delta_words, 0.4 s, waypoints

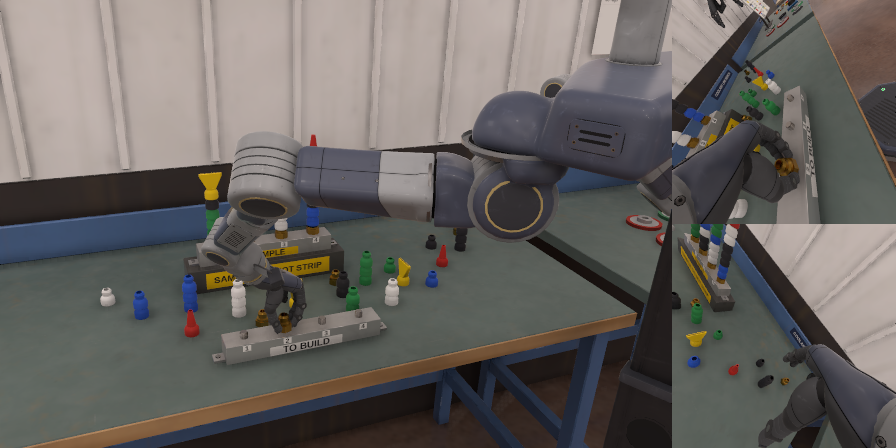R 399 448 1371, 0 100 0, -74 0 67, 96, tips 15 -12 123, 24 105 124, 6 106 125, -10 40 66, -21 39 60. L -85 647 1000, 1 100 2, -72 2 -69, 20, tips 19 -27 124, 23 -61 124, 6 -62 125, -10 -41 59, -21 -40 53. Base. Camera 1555, 1 40 92, 100 -2 0

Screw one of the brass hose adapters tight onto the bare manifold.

R down 1 away 1 tipaway 0t500500500i500500500m500500500r500500500l500500500 L left 2 away 2 cw 45 close 15t496478493i499506498m500510496r500499498l500498498 B500500500
